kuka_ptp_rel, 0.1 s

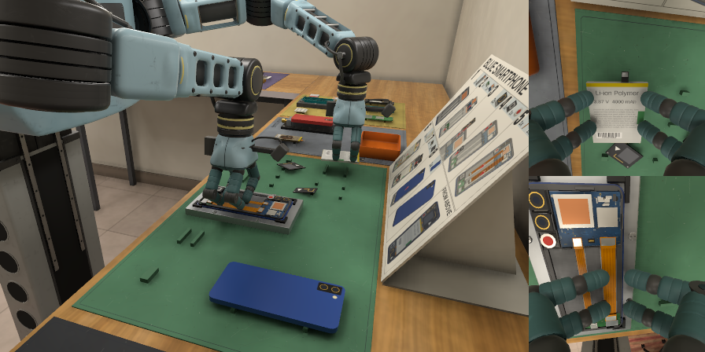R joints 92 18 -103 105 -92 84 -4, 389 -27 19, 0 -12 -99, 0 -99 12, 13, tips 19 -14 109, 19 15 109, -19 14 109, -19 -14 109. L joints 107 40 -123 83 -74 70 -48, 544 246 35, 0 0 -100, 10 -100 0, 44, tips 19 30 114, 19 -30 115, -19 -30 115, -19 30 115. Torso joints 655. Base. Camera 619 -554 349, -28 86 -42, 95 32 2

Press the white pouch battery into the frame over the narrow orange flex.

R: PTP_REL {A1 -0.19, A2 -0.13, A3 -0.14, A4 -0.16, A5 -0.19, A6 -0.15, A7 0.02}
R: GRIP(12.7)
L: GRIP(28.9)
